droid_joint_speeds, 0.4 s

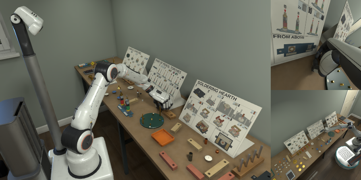R joints -42 43 83 -71 67 95, 669 345 5, 11 -4 -99, 77 -63 11, 0, tips 24 51 155, 26 81 157, 9 62 106, -14 57 94, -30 55 85. Torso joints 457. Base. Camera 153 -734 827, 24 85 -48, 95 -30 -7

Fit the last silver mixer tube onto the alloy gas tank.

[0.00, -0.01, 0.00, 0.00, 0.01, -0.01, 1.00, 0.000, 0.006, -0.001, 0.000, -0.004, -0.003, 0.000, -0.001, -0.018, 0.000, -0.001, -0.014, 0.001, 0.003, -0.014, 0.000, 0.000, 0.000, 0.000]
